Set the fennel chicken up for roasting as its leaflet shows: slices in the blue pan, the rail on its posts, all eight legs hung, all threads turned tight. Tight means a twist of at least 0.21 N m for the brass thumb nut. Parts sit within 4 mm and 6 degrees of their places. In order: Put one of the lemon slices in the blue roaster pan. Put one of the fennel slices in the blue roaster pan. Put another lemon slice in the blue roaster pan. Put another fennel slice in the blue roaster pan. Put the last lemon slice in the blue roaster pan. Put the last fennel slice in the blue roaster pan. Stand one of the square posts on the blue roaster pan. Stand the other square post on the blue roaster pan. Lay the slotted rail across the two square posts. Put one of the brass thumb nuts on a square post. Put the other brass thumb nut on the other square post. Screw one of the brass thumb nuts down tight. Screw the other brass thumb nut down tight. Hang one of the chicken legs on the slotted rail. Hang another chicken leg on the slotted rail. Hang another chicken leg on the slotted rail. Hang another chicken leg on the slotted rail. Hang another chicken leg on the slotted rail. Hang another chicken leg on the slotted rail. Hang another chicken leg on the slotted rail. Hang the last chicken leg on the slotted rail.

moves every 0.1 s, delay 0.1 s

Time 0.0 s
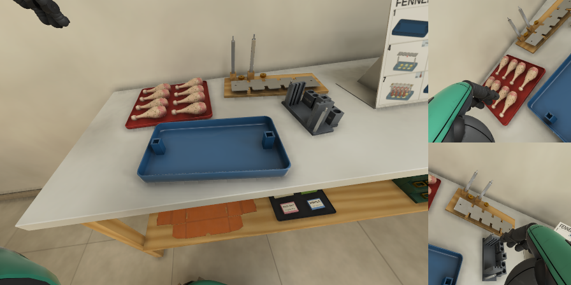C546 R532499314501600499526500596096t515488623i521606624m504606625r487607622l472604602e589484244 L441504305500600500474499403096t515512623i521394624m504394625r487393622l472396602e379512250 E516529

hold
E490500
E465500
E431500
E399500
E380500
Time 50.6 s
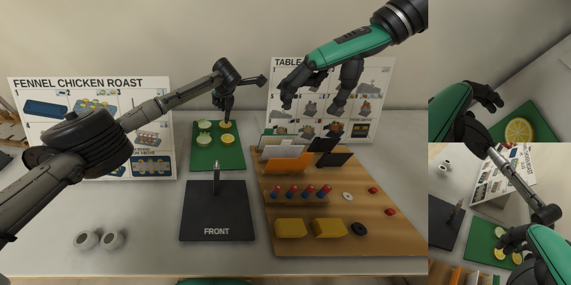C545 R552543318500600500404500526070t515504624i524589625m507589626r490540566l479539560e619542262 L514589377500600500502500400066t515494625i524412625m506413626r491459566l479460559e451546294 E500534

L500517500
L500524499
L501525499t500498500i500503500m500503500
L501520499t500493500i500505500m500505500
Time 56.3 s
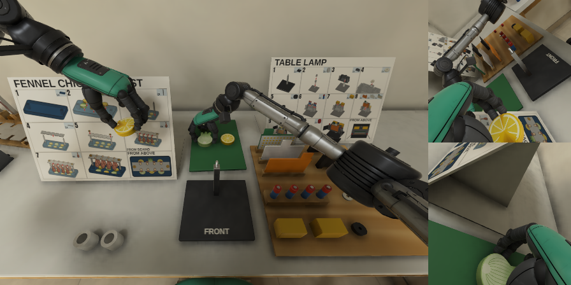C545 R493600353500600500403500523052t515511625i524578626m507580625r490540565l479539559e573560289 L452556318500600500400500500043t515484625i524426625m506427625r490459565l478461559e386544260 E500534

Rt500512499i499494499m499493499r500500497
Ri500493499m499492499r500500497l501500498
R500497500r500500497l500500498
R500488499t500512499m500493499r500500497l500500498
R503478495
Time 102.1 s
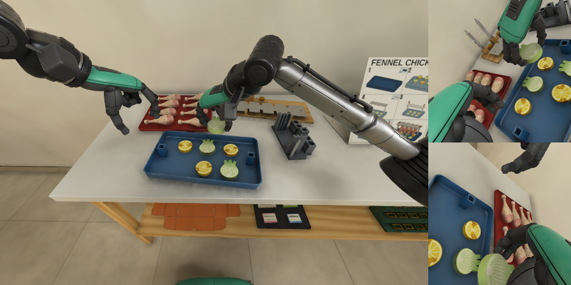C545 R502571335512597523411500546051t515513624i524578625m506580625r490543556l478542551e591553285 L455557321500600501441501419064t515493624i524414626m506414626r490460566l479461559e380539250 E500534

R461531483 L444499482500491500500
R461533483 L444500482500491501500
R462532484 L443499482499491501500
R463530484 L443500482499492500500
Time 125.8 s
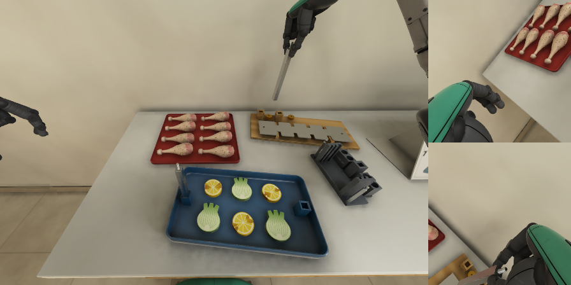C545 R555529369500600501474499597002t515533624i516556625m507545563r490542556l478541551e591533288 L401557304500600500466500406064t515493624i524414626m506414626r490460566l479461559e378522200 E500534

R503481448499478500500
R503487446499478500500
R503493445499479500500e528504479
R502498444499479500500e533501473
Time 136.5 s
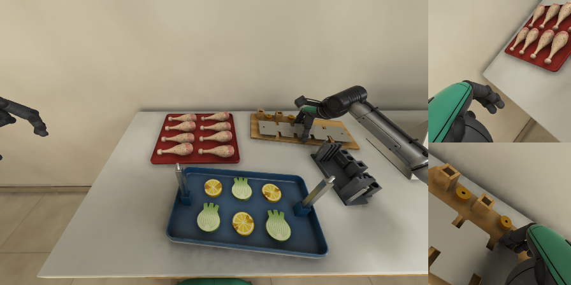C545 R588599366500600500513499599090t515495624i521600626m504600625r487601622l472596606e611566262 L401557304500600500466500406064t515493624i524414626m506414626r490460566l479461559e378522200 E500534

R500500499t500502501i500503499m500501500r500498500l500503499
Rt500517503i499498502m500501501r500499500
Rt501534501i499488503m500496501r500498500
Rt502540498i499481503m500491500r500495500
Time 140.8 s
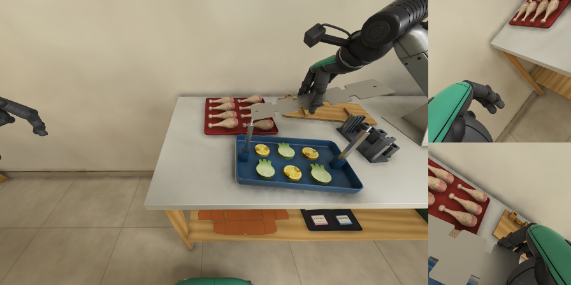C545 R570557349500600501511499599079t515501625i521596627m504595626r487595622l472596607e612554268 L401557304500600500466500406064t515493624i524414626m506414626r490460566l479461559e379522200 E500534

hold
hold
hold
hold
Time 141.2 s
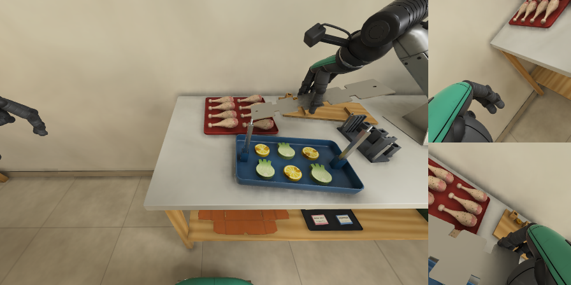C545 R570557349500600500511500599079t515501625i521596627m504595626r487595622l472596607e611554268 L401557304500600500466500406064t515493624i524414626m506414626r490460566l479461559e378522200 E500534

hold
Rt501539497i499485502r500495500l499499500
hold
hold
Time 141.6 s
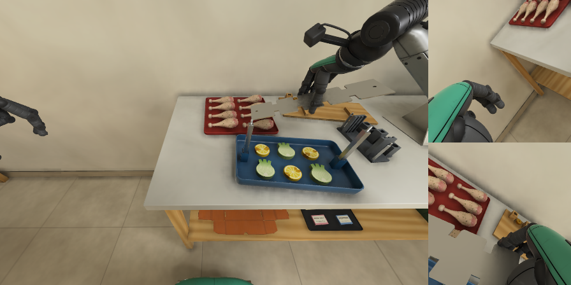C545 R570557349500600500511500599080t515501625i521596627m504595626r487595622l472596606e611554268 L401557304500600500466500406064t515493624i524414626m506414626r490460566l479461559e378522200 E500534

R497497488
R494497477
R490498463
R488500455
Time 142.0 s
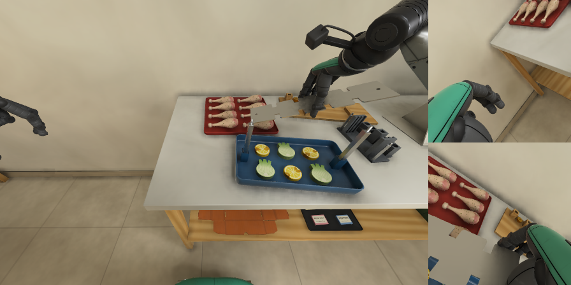C545 R568557343500600501511499599080t515501625i521596627m504595626r487595622l472596606e613554266 L401557304500600500466500406064t515493624i524414626m506414626r490460566l479461559e378522200 E500534

R489504459
R492507470t498539496m502489499r501498500l501500500
R497505485t499533494i500488500m500491500r501495500l501499501
R499505495t499477500i501505497r500493500l501492503
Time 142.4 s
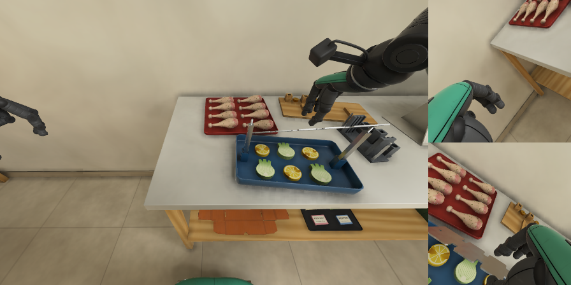C545 R564559329500600501511499599030t515536623i520578629m505586625r488591622l472595606e618555259 L401557304500600500466500406064t515493624i524414626m506414626r490460566l479461559e378522200 E500534

Rt499466502i501512497m499504500r500499500l500497502
Ri501512497l500498501
Ri500508498
Rt500496500i500502499r500501500
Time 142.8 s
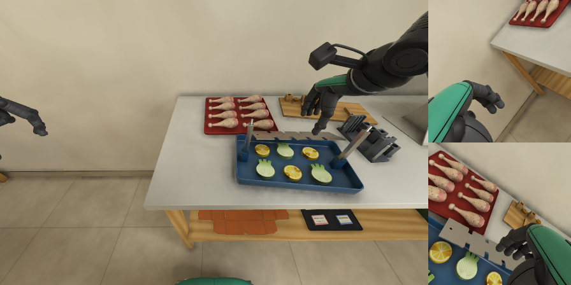C545 R564560328500600500511500599066t515507624i521588627m504589625r488589622l472592608e619555257 L401557304500600500466500406064t515493624i524414626m506414626r490460566l479461559e378522200 E500534

R502504504499499500500t500493500i500506499m500505500r500505500l500504498
R505510511497498500500t500489500i500511499m500511500r500511500l500508496
R508515517495498500500t500487499i500510500m500513500r500513500
R509517520494497500500
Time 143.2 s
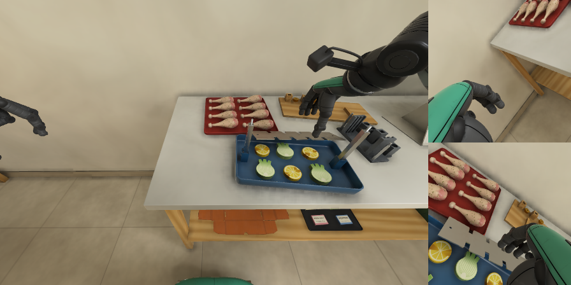C545 R565562331500600498509502600085t515497624i521597625m504597625r488597622l473594607e618556258 L401557304500600500466500406064t515493624i524414626m506414626r490460566l479461559e378522200 E500534

R509518521495497500500i500504500l499506497
R509519521495497500500l499506497
R510519520495497500500l499506497
R509518520494497500500
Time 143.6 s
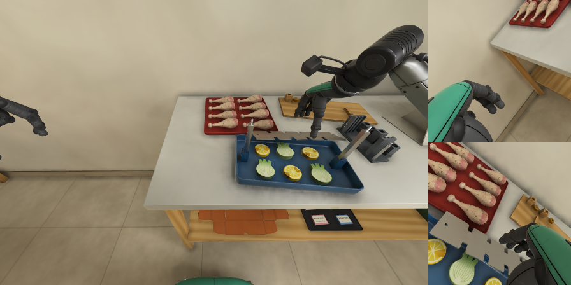C545 R569570339500599489505511599096t515491623i521603625m504603625r488603622l473599605e616558261 L401557304500600500466500406064t515493624i524414626m506414626r490460566l479461559e378522200 E500534

R509518520494497500500
R509519521495497500500 L500500500
R510519521495497500500
R510518521495497500500
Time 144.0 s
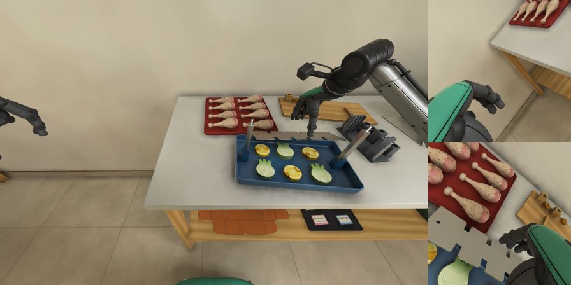C545 R573578348501598481500519598096t515491623i521603625m504603625r488603622l472601604e612559265 L401557304500600500466500406064t515493624i524414626m506414626r490460566l479461559e378522200 E500534

R509519520495497500500
R509518521495497500500
R508518519495497500500
R507515517496497500500
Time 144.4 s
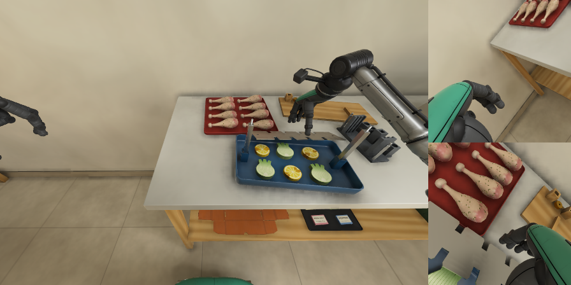C545 R577585356501596472496528596096t515491623i521603625m504603625r488603622l472601604e607560271 L401557304500600500466500406064t515493624i524414626m506414626r490460566l479461559e378522200 E500534

R505510511497498500500
hold
hold
hold
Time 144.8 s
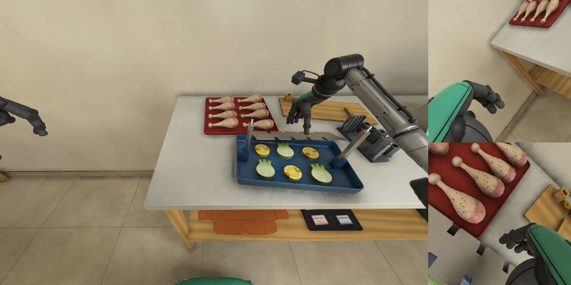C545 R579589360502595468494532595096t515491623i521603625m504603625r488603622l472601604e603559275 L401557304500600500466500406064t515493624i524414626m506414626r490460566l479461559e378522200 E500534

R500509498t500502501i500499500m500498500r500498500l499500500
R500518497501500500500l499500500
R500522496i500499500l500501500
R500518495
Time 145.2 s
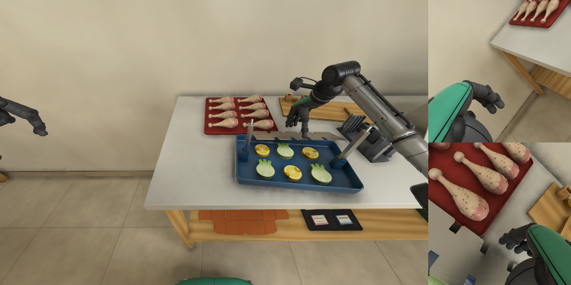C545 R579594359502595469494531595094t515492624i521601625m504601625r488602622l472600605e603561273 L401557304500600500466500406064t515493624i524414626m506414626r490460566l479461559e378522200 E500534

R500514495
R500510496
R500505498
R500502499
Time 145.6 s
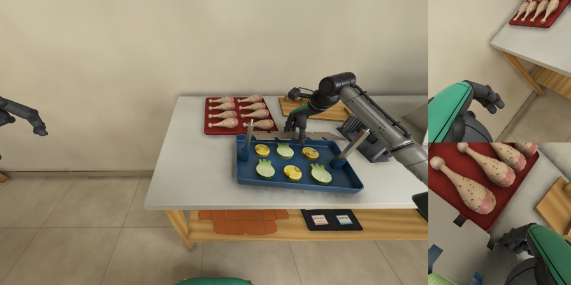C545 R579599358502595470494530595093t515493624i521601625m504601625r488602622l472602604e604564271 L401557304500600500466500406064t515493624i524414626m506414626r490460566l479461559e378522200 E500534

hold
hold
Rm500501501
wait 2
Rm499501501
Rt500505500i500494500m500494500r500495500l500499501
Rt500511500i500489500m500489500r500490500l500494503
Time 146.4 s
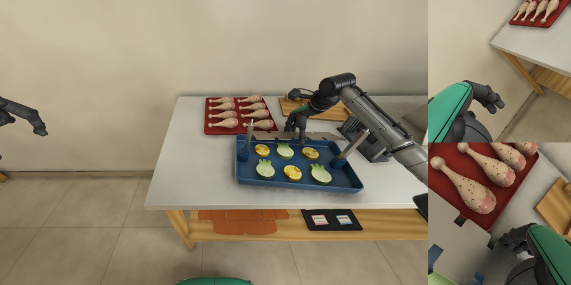C545 R579599358502595470494530595093t515493624i521601625m504601626r488601622l472602604e605564270 L401557304500600500466500406064t515493624i524414626m506414626r490460566l479461559e378522200 E500534

Rt500510500i500490500m500489500r500489500l500493504
Rt500505501i500498501m500501500r500499500l500496502
R500499499t501522502i500493502m500499500r500498500
Rt502538500i499484502m500495500r500496500
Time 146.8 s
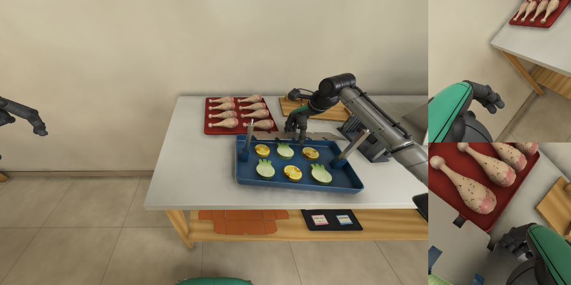C545 R579599357502595470494530595082t515498625i521595626m504595625r488596622l472595607e605564270 L401557304500600500466500406064t515493624i524414626m506414626r490460566l479461559e378522200 E500534

R500500500t502540498i499480501m500492500
Rt502539496i499476500m500487500r500493501l500499501
R500501500r500492501l500498501
Rt501538496
hold
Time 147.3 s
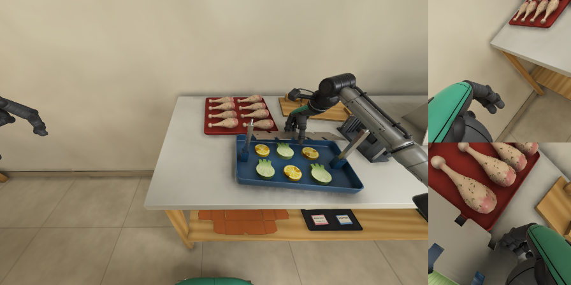C545 R579599357502595470493530595078t515502625i520596625m504596625r487597621l472594607e605564270 L401557304500600500466500406064t515493624i524414626m506414626r490460566l479461559e378522200 E500534

hold
hold
R500501499
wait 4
R500496500
R500492500
R500487500t500538496r501492501
R500483500
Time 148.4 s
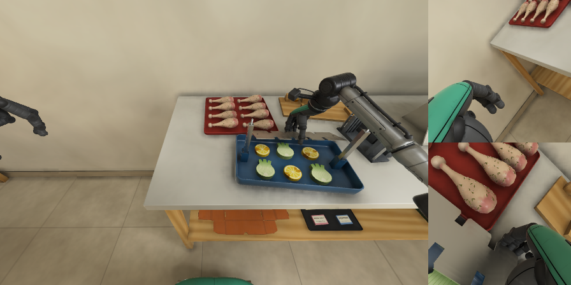C545 R579599357502595469494531595078t516502625i520596625m504596626r487597621l472594608e605564270 L401557304500600500466500406064t515493624i524414626m506414626r490460566l479461559e378522200 E500534

R499482500
R499483500
R500489500
hold
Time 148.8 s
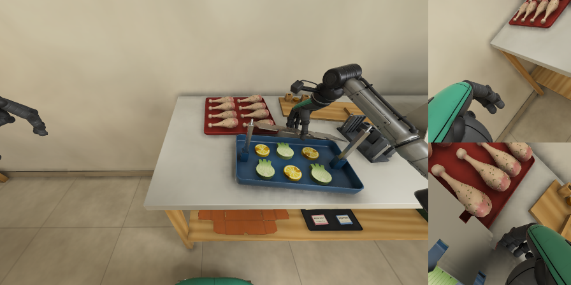C545 R579593357502595470494531595078t515503625i520596625m504597626r488594622l472594608e604562271 L401557304500600500466500406064t515493624i524414626m506414626r490460566l479461559e378522200 E500534

hold
hold
R499497498503501498500
R499497497507502496500t499537496i500475501m500486499
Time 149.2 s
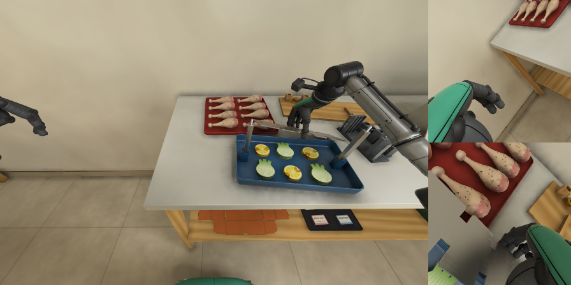C545 R579592357502595470494530595078t515503625i520597625m504597626r488592622l472594608e604561272 L401557304500600500466500406064t515493624i524414626m506414626r490460566l479461559e378522200 E500534

R499497496509503495500
R500497496509503494500
R499497496509503494500
R499497496509503494500
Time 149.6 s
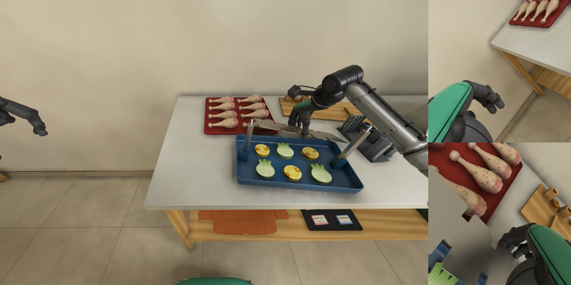C545 R579592356509598481500519598078t513503625i521597625m504598626r488592622l472594608e608563267 L401557304500600500466500406064t515493624i524414626m506414626r490460566l479461559e378522200 E500534

R499497496510503494500t502536496m500485499
R499497496510503494500
R499498496509503495500
R499497496509503495500
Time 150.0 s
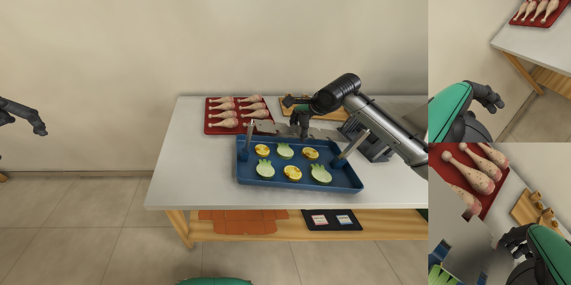C545 R579592355516599494505505600078t513503625i521596625m504597626r488591622l472594608e611564263 L401557304500600500466500406064t515493624i524414626m506414626r490460566l479461559e378522200 E500534

R500498494509503494500
R499499492508503495500t503537496
R499501489505502497500
R499502487
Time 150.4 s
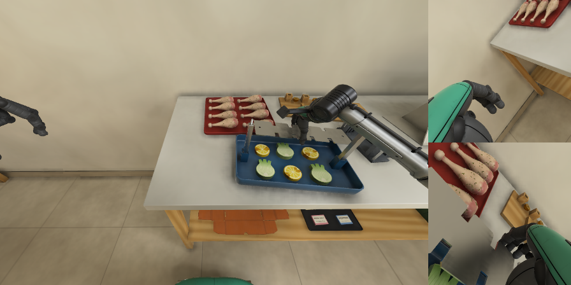C545 R579592353522597505509493599078t515503625i521596625m504597626r488591622l472594608e614565259 L401557304500600500466500406064t515493624i524414626m506414626r490460566l479461559e378522200 E500534

R499503488
R499504490
R499505494
R500504498
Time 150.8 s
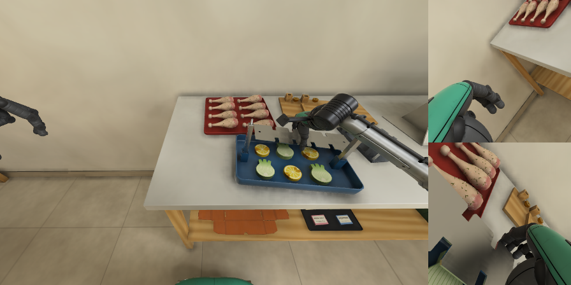C545 R578594349523597506509492599078t516503625i521596625m504597626r488591622l472594608e616565255 L401557304500600500466500406064t515493624i524414626m506414626r490460566l479461559e378522200 E500534

R500501500
hold
hold
R499498499
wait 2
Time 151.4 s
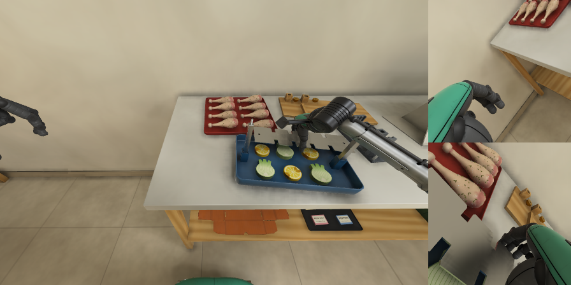C545 R578596349523597506509492599078t516503625i521596625m504597626r488591622l472594608e616565254 L401557304500600500466500406064t515493624i524414626m506414626r490460566l479461559e378522200 E500534

Rt500537496i500474501
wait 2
R499499499501500499500
R498501499
R498502498500500498500
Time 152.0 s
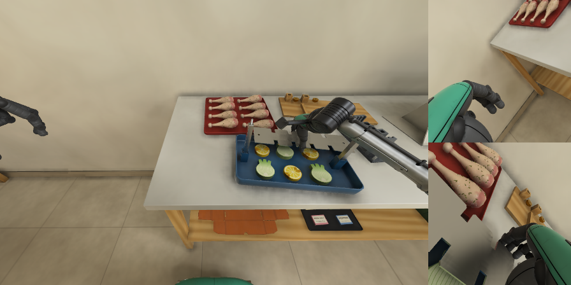C545 R578596349524597506509491599078t515503625i522596626m504597626r488591622l472594608e616565254 L401557304500600500466500406064t515493624i524414626m506414626r490460566l479461559e378522200 E500534

R498501499
hold
hold
R499499499
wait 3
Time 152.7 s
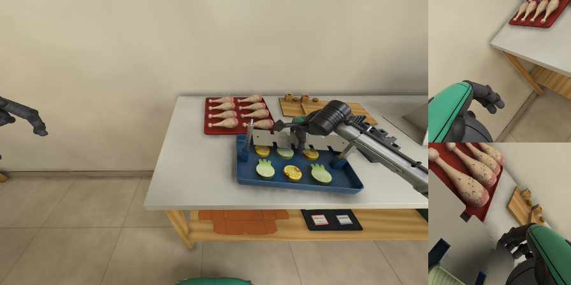C545 R578597349525597506509491599078t515503625i522596626m504597626r488591622l472594608e615566254 L401557304500600500466500406064t515493624i524414626m506414626r490460566l479461559e378522200 E500534

R500500500501499500500
hold
R500500500500500500500
hold
hold
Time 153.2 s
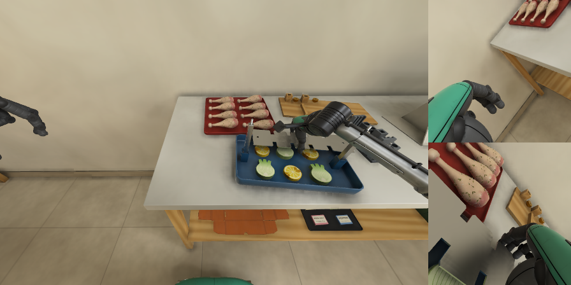C545 R578598349525597507508490599078t515503625i522596626m504597626r488591622l472594608e616566254 L401557304500600500466500406064t515493624i524414626m506414626r490460566l479461559e378522200 E500534

R500498500500500500500
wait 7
Rt501535496i499476500m500487499r500498500
R500501500t500517500i499488501m500494500r500499500
R500502500t500499500i500500501m500501500r500501500
R500502499i500502500l500501500
Rt500499500i500502500m500502500r500503500l500502499
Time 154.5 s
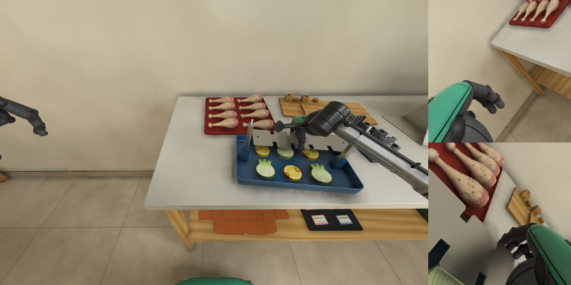C545 R578598349525596507509490599080t515502625i521597626m504597626r488591622l472594608e616566254 L401557304500600500466500406064t515493624i524414626m506414626r490460566l479461559e378522200 E500534

Rt500499500i500501500m500502500r500503500l500503499
R500502500499500501500t500498500i500502500m500503500r500505500l500504498
R501502500498500505500t500492499i500505499m500505500r500513500l500507496
R501501500497500509500t500492499m500503500r500514499l499507496
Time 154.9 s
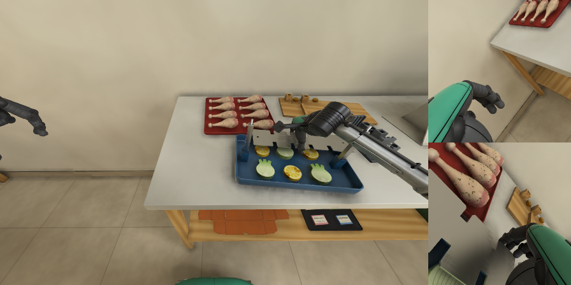C545 R578598349525597507509490599087t515499625i521601625m504601626r488594622l473596606e616566254 L401557304500600500466500406064t515493624i524414626m506414626r490460566l479461559e378522200 E500534

R502501500496500512500t500493499i500502500r500511499l499504498
R503499501497500513500r500502499l500501500
R503499500497500513500r500498500
R502499500497501511500l500501500
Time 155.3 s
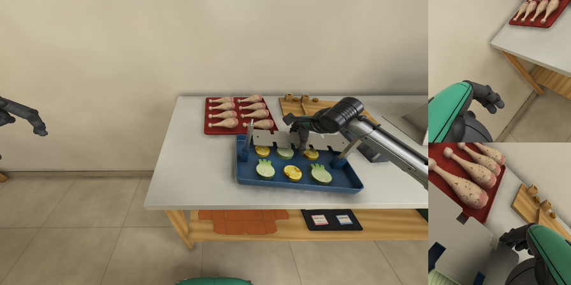C545 R578598349510599503510496599096t515491624i521604625m504603626r488607621l472602603e617565253 L401557304500600500466500406064t515493624i524414626m506414626r490460566l479461559e378522200 E500534

R501500500498501507500
R500500500
hold
hold
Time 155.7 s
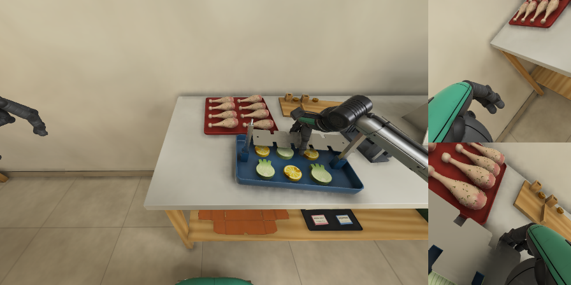C545 R578598349500600500511500599096t515490624i521604625m504603626r488605621l472602604e618565252 L401557304500600500466500406064t515493624i524414626m506414626r490460566l479461559e378522200 E500534

R500500501t500508501i500493501m500495500r500494500l500495502
Rt500513501i500488501m500490500r500488500l500491504
Rt500512500i500488500m500489500r500487500l500494503
Rt500501500i500501500m500501500r500497500l499501500
Rt501515502i499495502m500501500r500499500
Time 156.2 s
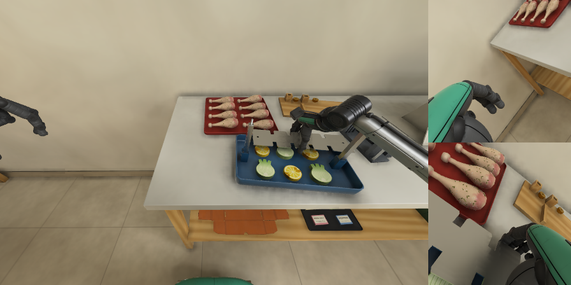C545 R578599349500600500511500599080t515499624i521595625m504593626r488594621l473592608e617565252 L401557304500600500466500406064t515493624i524414626m506414626r490460566l479461559e378522200 E500534

Rt501532501i499487503m500497500r500501500
Rt502541498i499479502m500491500r500496501
Rt502537497i500477501r500492501
Rt502537495i500473500m500492499l500499500
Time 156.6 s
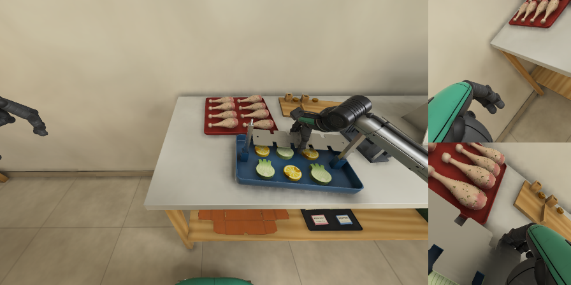C545 R578598349500600500511500599077t515504626i521598626m504593626r488597621l472595607e617565252 L401557304500600500466500406064t515493624i524414626m506414626r490460566l479461559e378522200 E500534

hold
Ri499476501m500494500
Rt502538495
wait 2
R501498500
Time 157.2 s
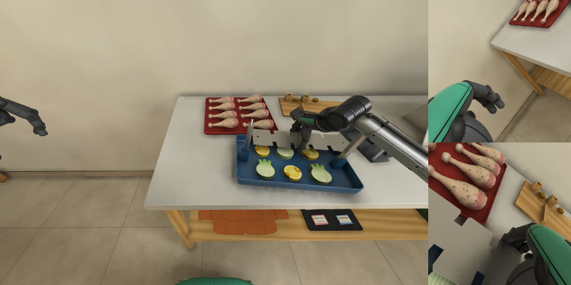C545 R578599349500600500510500599075t515504625i521596626m504592626r487596621l473591608e617565252 L401557304500600500466500406064t515493624i524414626m506414626r490460566l479461559e378522200 E500534

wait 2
R500498500
hold
Rt500537496i500476501
R500494500
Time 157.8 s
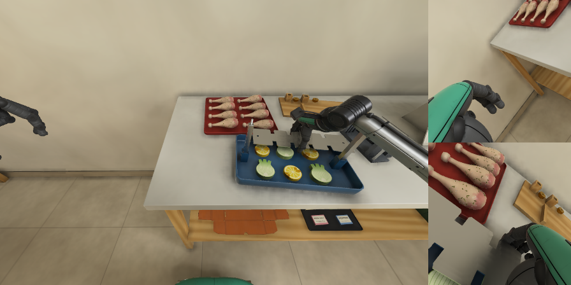C545 R578599349500600500511500599075t516504625i521596626m504592626r487596621l473591608e617565252 L401557304500600500466500406064t515493624i524414626m506414626r490460566l479461559e378522200 E500534

R500488500
R499483500
R499481499
R499483499
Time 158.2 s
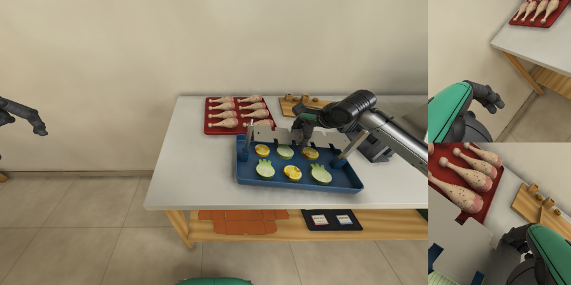C545 R578595349500600500511500599075t516503625i521596626m504592626r487596621l473591608e617564252 L401557304500600500466500406064t515493624i524414626m506414626r490460566l479461559e378522200 E500534

hold
R500495500
Rt499537496r501493501
hold
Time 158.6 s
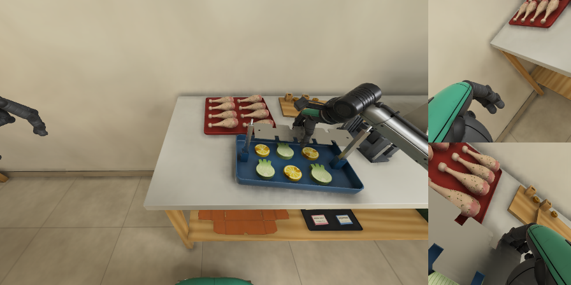C545 R578592349500600500511500599075t516503625i521596626m504592626r487596621l473591608e617564253 L401557304500600500466500406064t515493624i524414626m506414626r490460566l479461559e378522200 E500534

R500492499
R499482498
R498468497
R497454497
